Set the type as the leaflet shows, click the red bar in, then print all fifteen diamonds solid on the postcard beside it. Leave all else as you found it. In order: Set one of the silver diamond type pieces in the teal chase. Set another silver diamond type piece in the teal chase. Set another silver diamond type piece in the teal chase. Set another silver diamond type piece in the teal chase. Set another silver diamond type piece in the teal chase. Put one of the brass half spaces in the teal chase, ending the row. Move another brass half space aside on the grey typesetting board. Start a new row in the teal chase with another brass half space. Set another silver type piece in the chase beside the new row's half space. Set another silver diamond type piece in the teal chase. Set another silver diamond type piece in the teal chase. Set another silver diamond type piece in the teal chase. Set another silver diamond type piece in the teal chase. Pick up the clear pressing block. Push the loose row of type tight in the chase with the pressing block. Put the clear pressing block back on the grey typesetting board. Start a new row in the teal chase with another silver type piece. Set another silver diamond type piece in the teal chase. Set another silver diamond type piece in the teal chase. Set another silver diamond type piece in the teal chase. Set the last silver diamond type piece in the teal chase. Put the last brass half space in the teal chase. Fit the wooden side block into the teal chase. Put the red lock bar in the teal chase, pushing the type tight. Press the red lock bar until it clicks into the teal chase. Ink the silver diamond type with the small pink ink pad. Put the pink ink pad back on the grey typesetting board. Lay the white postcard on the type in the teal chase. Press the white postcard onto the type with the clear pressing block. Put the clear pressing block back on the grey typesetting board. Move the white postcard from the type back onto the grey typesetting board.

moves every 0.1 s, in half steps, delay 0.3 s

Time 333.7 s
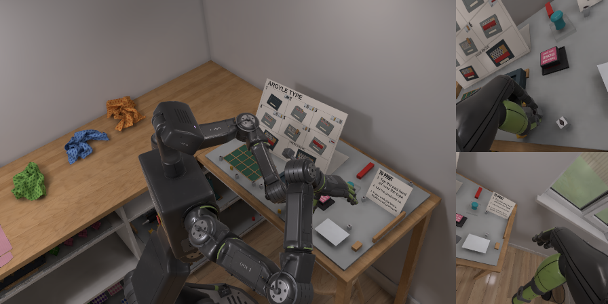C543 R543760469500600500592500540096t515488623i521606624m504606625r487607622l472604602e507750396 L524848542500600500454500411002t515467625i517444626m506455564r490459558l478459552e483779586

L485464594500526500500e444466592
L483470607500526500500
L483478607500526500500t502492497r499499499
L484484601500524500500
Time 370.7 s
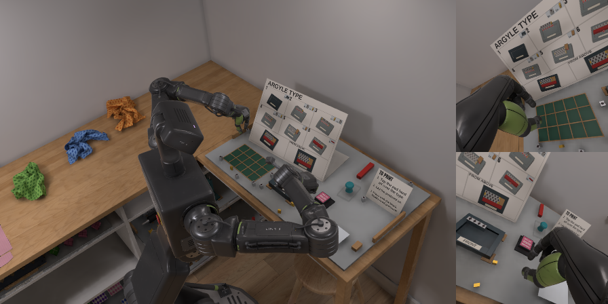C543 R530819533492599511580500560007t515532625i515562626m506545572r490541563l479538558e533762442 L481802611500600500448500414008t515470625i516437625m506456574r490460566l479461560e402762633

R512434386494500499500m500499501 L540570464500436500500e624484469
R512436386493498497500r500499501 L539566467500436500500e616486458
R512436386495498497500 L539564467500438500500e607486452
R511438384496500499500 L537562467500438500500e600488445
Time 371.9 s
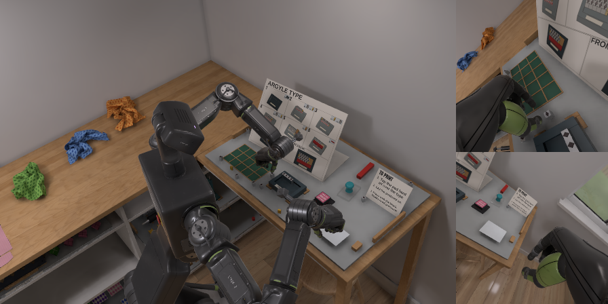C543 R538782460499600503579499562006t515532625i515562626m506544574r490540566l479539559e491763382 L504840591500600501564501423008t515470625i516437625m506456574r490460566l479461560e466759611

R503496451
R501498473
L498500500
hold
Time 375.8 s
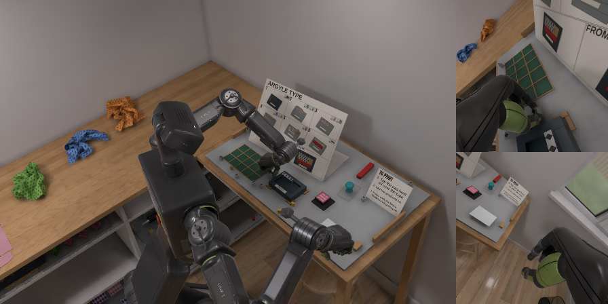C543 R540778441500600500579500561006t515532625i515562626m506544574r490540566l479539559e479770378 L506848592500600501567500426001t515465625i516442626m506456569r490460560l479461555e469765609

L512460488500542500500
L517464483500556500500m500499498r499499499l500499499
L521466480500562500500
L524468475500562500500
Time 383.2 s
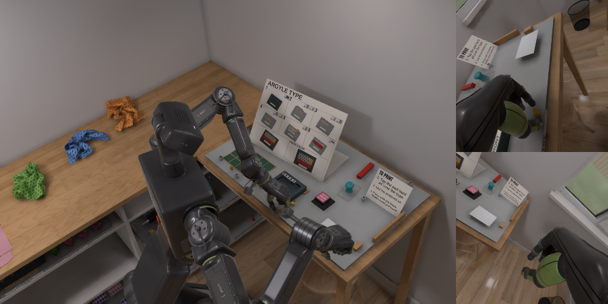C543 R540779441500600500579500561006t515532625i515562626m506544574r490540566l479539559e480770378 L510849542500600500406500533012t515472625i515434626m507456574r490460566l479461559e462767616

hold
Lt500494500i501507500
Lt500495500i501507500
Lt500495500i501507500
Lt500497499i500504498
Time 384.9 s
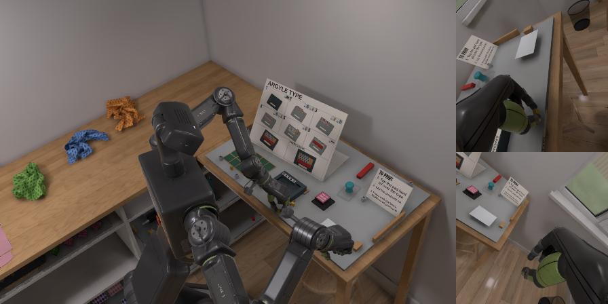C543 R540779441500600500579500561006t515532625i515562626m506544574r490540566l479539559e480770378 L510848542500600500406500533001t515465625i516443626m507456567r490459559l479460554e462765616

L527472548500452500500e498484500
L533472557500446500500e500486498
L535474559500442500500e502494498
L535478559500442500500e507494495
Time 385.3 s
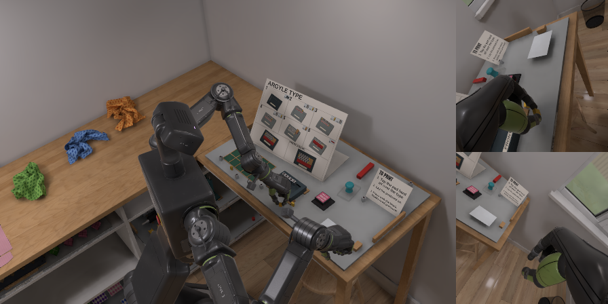C543 R540779441500600500579500561006t515532625i515562626m506544574r490540566l479539559e479770378 L514841547500600500401500514001t515465625i516443626m507456565r490459558l479459552e460761617

Re500500500 L535482557502446500500
L532490553502448500500
L527498546502454500500
L521500539502462500500
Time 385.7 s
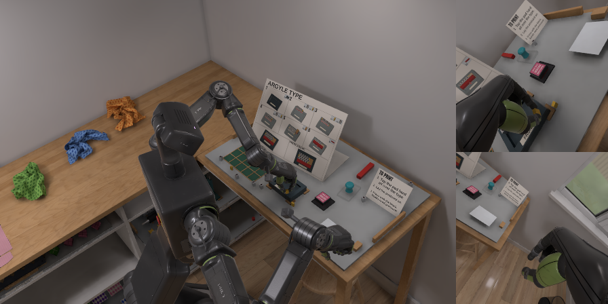C543 R540779441500600500579500561006t515532625i515562626m506544574r490540566l479539559e479770378 L521836558500600499403500477001t515465625i516443626m507456565r490458557l478459552e460760616

L516506530500470500500
L510508523500478500500
L504504511
hold
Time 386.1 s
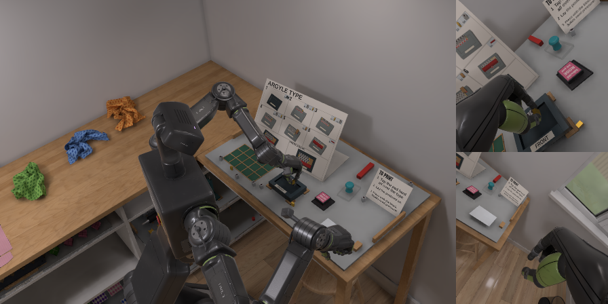C543 R540779441500600500579500561006t515532625i515562626m506544574r490540566l479539559e480770378 L527836569500600500418500443001t515465625i516443626m507456565r490458557l478459552e464761614

L498498500
hold
L498500500500498500500
L500508502500494500500
L502516502500492498500
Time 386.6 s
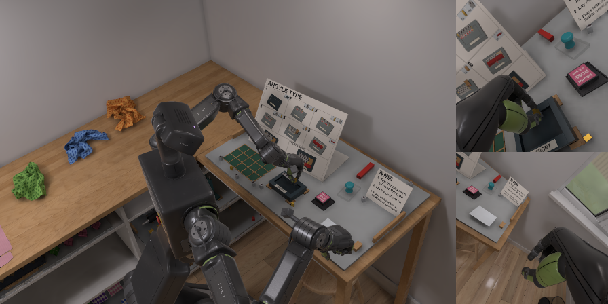C543 R540779441500600500579500561006t515532625i515562626m506544574r490540566l479539559e480770378 L529837571500600500422500438001t515465625i516443626m507456565r490458557l478459552e464762613

L500522502500494498500
L498526502
L501520504
L501510506500500500500
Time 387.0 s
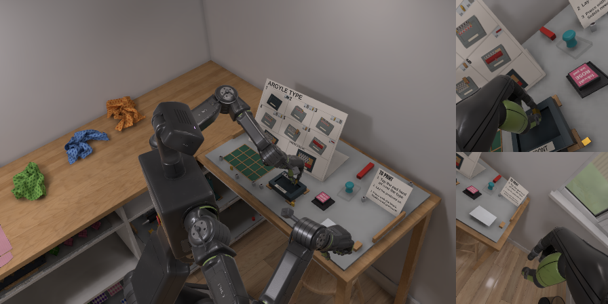C543 R540779441500600500579500561006t515532625i515562626m506544574r490540566l479539559e480770378 L529839571501600500424501434001t515465625i516443626m507456565r490458557l478459552e465763612

L499504508
L495502507
L495500505
Lt501493498i501507498
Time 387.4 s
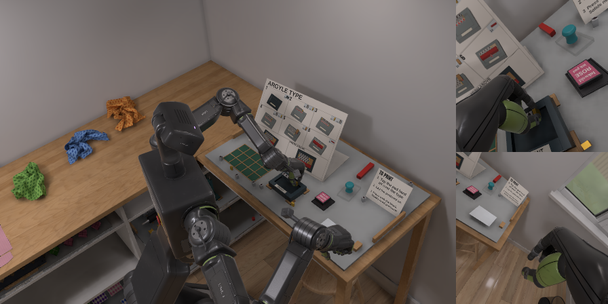C543 R540779441500600500579500561006t515532625i515562626m506544574r490540566l479539559e480770378 L530843572501600500425501434001t515465625i516443626m507456565r490458557l478459552e466766612

Lt500498499i500502499
L498498502t500501500i500499500
Lt500503500i500497500
Lt500503500i499496500
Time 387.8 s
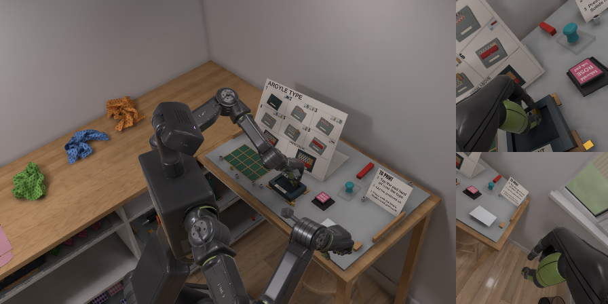C543 R540779441500600500579500561006t515532625i515562626m506544574r490540566l479539559e480770378 L530844573501600500425501434001t515466625i516443626m507456565r490458557l478459552e466766612

hold
Lt500501500m500500502r500500502l500500502
Lt500499500i500499500r500500504
Lm499501507r500501503l501503503
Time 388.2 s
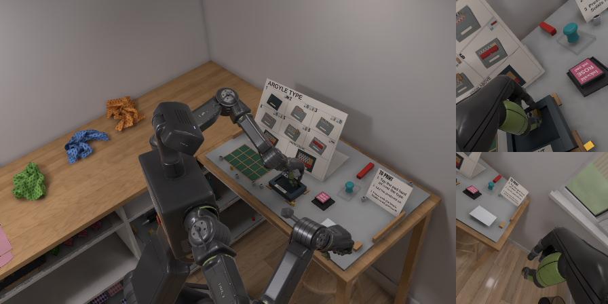C543 R540779441500600500579500561006t515532625i515562626m506544574r490540566l479539559e480770378 L530844573501600500425501434007t515469625i515439626m507456565r490458557l478459552e465766612

Lr500500502l500501503
Lr500500502l500500503
Lm500500502r500500502l500500503
Lm500500502r500500502
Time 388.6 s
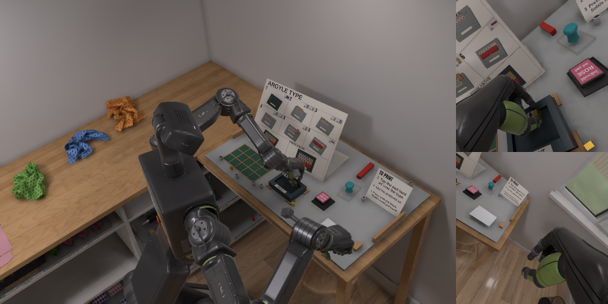C543 R540779441500600500579500561006t515532625i515562626m506544574r490540566l479539559e480770378 L530844573501600500425501434006t515469625i515438626m506457570r490459561l478460555e465766612

L498496502m500499502r500500502
L497480505500498500500r500500502l501500501
L498462511498492502500t500505500i499495500
L500456524495478505500
L503456540489462508500r500501501
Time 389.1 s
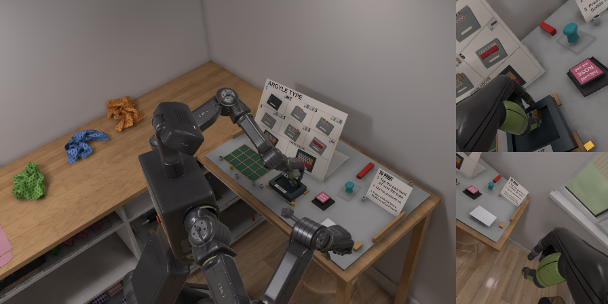C543 R540779441500600500579500561006t515532625i515562626m506544574r490540566l479539559e480770378 L530843573501600500425501434006t515468625i515438626m506457573r490459564l478461558e465766612

L503452548485450509500i500498500
L503444552485444509500
L502440555485444509500
L502436555483444507500
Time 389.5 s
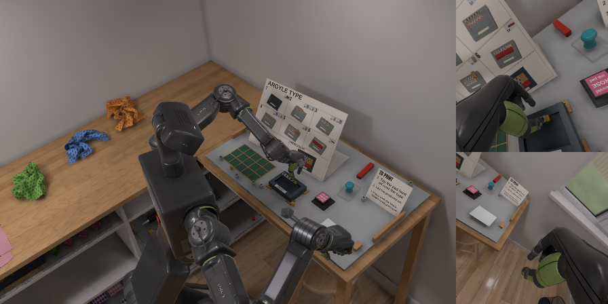C543 R540779441500600500579500561006t515532625i515562626m506544574r490540566l479539559e480770378 L530835578498600496436495423013t515473625i515434626m506456574r490459565l479461559e464762614

L500432555482442503500
L500432555482442501500
L500430557482444499500
L498432555482444499500
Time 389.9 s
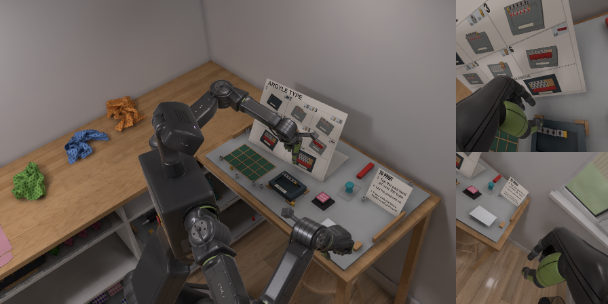C543 R540779441500600500579500561006t515532625i515562626m506544574r490540566l479539559e480770378 L531821590497598480479480404013t515473625i515433626m506456574r490460566l479460559e461757615

L498430555481444497500
L498430553482442493500
L498432553484442491500
L498434553484444491500
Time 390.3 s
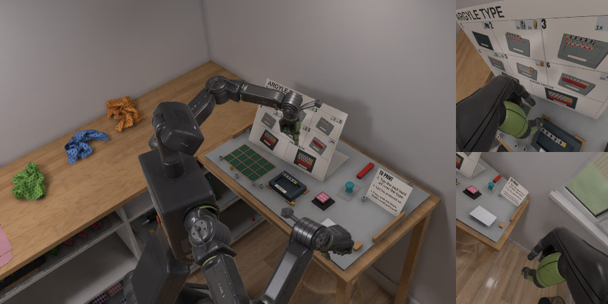C543 R540779441500600500579500561006t515532625i515562626m506544574r490540566l479539559e480770378 L532806601509594468520467408013t515473625i515433626m506456574r490460566l479460559e459753616

L498436553486444488500
L496438554488442488500e488478502
L497444549487444486500e488476502
L496450547489448486500
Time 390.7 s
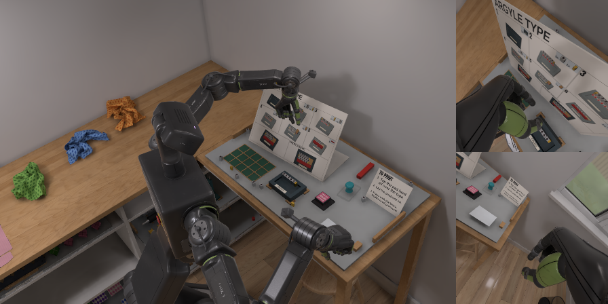C543 R540779441500600500579500561006t515532625i515562626m506544574r490540566l479539559e480770378 L533794611527589464550455426013t515473625i515433626m506456574r490460566l479460559e457750617

L495462542494454487500
L496470535496460489500
L497482529496470491500
L498488525497478492500
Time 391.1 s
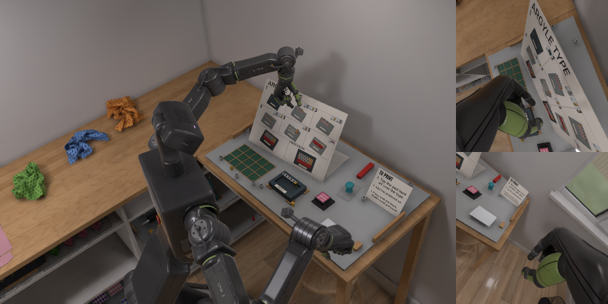C543 R540779441500600500579500561006t515532625i515562626m506544574r490540566l479539559e479770378 L533780623551582474571443459013t515473625i515433626m506456574r490460566l479460559e453745618

L499494514499488496500
L497496507500496498500
hold
hold
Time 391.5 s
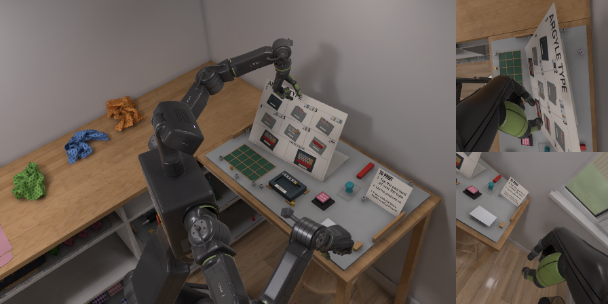C543 R540779441500600500579500561006t515532625i515562626m506544574r490540566l479539559e479770378 L534777629561578484574437476013t515473625i515433626m506456574r490460566l479461559e452744619

L496506491501512504500t501498500i500502500
L496514480501524508500t501493499i501506499m500500499r500500499
L496526466502536512500t500498500i500502500m500501500r500500501
L493536452503546516500t500495499i500505499m500500499r500500499
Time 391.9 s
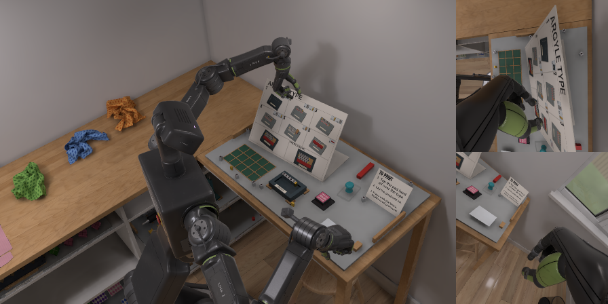C543 R540779441500600500579500561006t515532625i515562626m506544574r490540566l479539559e479770378 L534777630561578483574437476013t515473625i515433626m506456574r490460566l479460559e452744619

L493548438503554518500t499501500i499500500m500500501r500500501
L493554428506558519500t500501500e518506489
L490560421508560519500m500500501e520500486
L489560417509560519500
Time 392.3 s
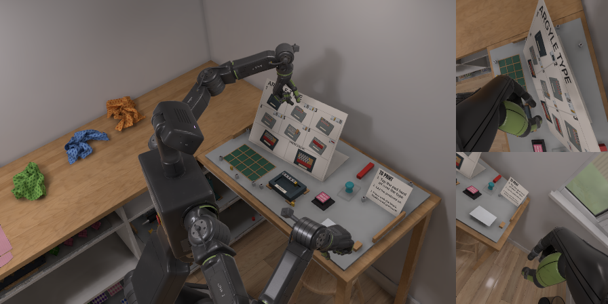C543 R540779441500600500579500561006t515532625i515562626m506544574r490540566l479539559e479770378 L533783622548583471571444457007t515469624i516437625m506457574r490460566l479460559e454746618

L489562415511560516500
L490566412513560516500
L490566410515558516500
L489568408517558513500
